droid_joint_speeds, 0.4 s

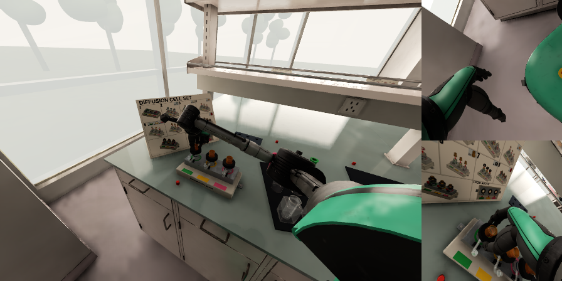R joints 62 42 -50 95 28 -103 79, 582 -281 964, 0 1 -100, 66 -75 -1, 44, tips 14 16 124, 24 76 125, 6 75 125, -10 41 57, -22 41 52. L joints -25 9 0 60 3 0 -4, 131 312 419, -13 16 -98, -99 7 14, 96, tips 15 12 123, 21 -106 124, 4 -106 125, -13 -107 122, -28 -104 102. Torso joints 268. Base. Head -32 28. Camera 121 -48 1342, 70 -47 -54, -53 -85 5

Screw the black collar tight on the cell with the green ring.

[0.02, -0.10, 0.01, -0.10, -0.07, -0.15, 0.18, 0.70, 0.000, 0.006, -0.002, 0.000, 0.000, 0.000, 0.000, 0.000, 0.000, 0.001, 0.002, -0.002, 0.000, 0.000, 0.000, 0.00, 0.00, 0.00, 0.00, 0.00, 0.00, 0.00, 0.00, 0.000, 0.000, 0.000, 0.000, 0.000, 0.000, 0.000, 0.000, 0.000, 0.000, 0.000, 0.000, 0.000, 0.000, 0.000, 0.000, 0.000, 0.000, 0.000, 0.00, 0.00]
